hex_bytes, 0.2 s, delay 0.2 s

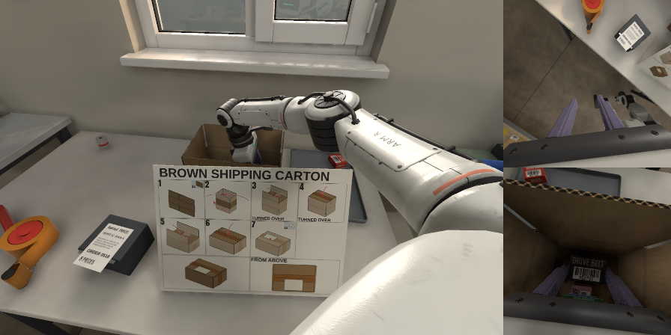R 32 529 545, 34 94 -5, -16 0 -99, 83. L -416 243 -4, 0 100 0, 78 0 63, 49. Base. Head -38 40. Camera 580, 0 65 76, 100 0 0

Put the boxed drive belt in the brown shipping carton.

7FF7FF8068008008003938008008008008008009E5800800800800800
